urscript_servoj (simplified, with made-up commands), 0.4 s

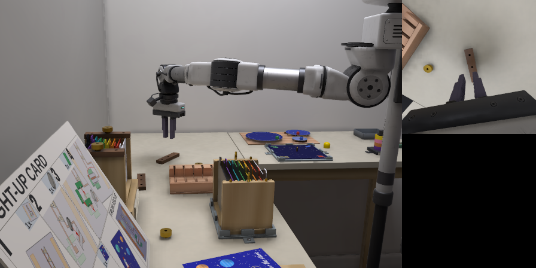R joints -5 93 98 59 83 85 53, 846 -271 100, 0 0 -100, 96 -28 1, 18. Torso joints 654. Base. Camera 455 1110 454, 19 -95 -24, -98 -19 1
servoj([-0.0887, 1.6250, 1.7029, 1.0254, 1.4565, 1.4798, 0.9314])
rq_move(213)
set_torso([0.654])
set_base([0.000, 0.000, 0.0000])

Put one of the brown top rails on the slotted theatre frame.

servoj([-0.0130, 1.5497, 1.7327, 0.8952, 1.4905, 1.4173, 0.9985])
